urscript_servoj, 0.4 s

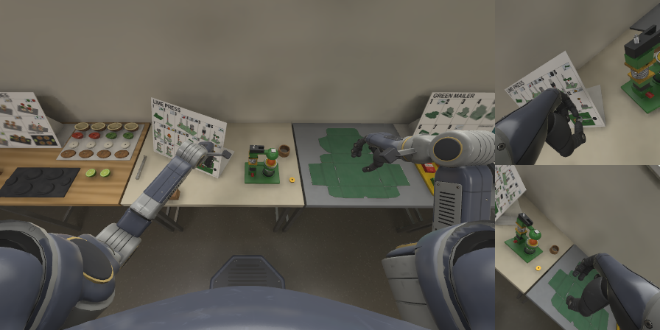R joints 89 44 -64 116 56 -89 -6, 410 -351 377, 0 2 -100, 99 17 0, 39, tips 15 19 124, 23 74 126, 6 74 125, -10 40 66, -21 40 59. L joints 47 30 -77 88 9 -64 35, 530 155 193, 0 1 -100, -100 0 0, 3, tips 17 -33 107, 18 -59 108, 7 -44 67, -10 -41 60, -21 -40 54. Torso joints 820. Base. Head 0 58. Camera 102 -1 847, 53 0 -85, 0 -100 0
servoj([1.5609, 0.7646, -1.1217, 2.0229, 0.9715, -1.5525, -0.1011]) # right
rq_move(150) # right
set_thumb([0.015, 0.019, 0.124]) # right
set_index([0.023, 0.074, 0.126]) # right
set_middle([0.006, 0.074, 0.125]) # right
set_ring([-0.010, 0.040, 0.066]) # right
set_little([-0.021, 0.040, 0.059]) # right
servoj([0.8181, 0.5204, -1.3418, 1.5415, 0.1506, -1.1156, 0.6034]) # left
rq_move(247) # left
set_thumb([0.017, -0.033, 0.107]) # left
set_index([0.018, -0.059, 0.108]) # left
set_middle([0.007, -0.044, 0.067]) # left
set_ring([-0.010, -0.041, 0.060]) # left
set_little([-0.021, -0.040, 0.054]) # left
set_torso([0.820])
set_base([0.000, 0.000, 0.0000])
set_head([0.0007, 1.0105])

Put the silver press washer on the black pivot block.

servoj([1.5929, 0.7759, -1.1014, 2.0257, 1.0009, -1.5667, -0.1417]) # right
set_little([-0.022, 0.040, 0.059]) # right
servoj([0.3991, 0.6837, -1.2186, 1.4280, 0.1572, -1.2375, 0.8586]) # left
rq_move(255) # left
set_thumb([0.017, -0.036, 0.106]) # left
set_index([0.018, -0.056, 0.107]) # left
set_base([0.000, 0.000, -0.0002])
